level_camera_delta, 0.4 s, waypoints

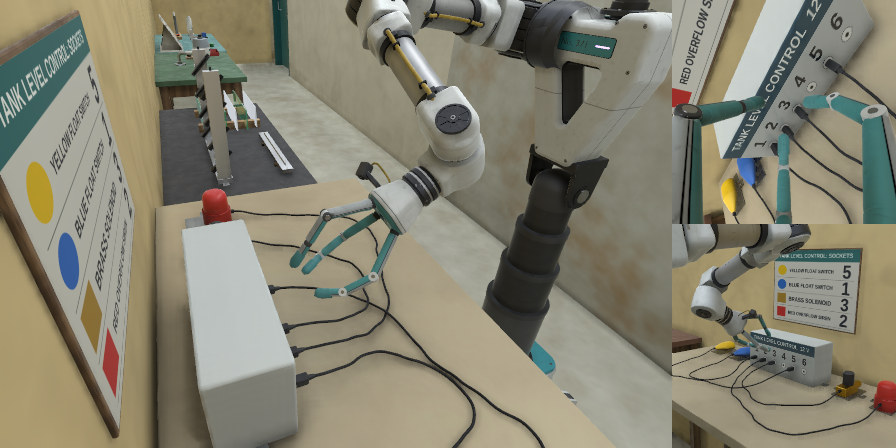R -32 395 480, -77 55 -32, 51 84 20, 54, tips 0 -33 199, 29 16 199, -29 16 199. Base. Camera 535, 1 53 85, 100 -3 0

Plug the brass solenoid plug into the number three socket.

R538458540501501497501t500500499i501500500m500500500 B500499500
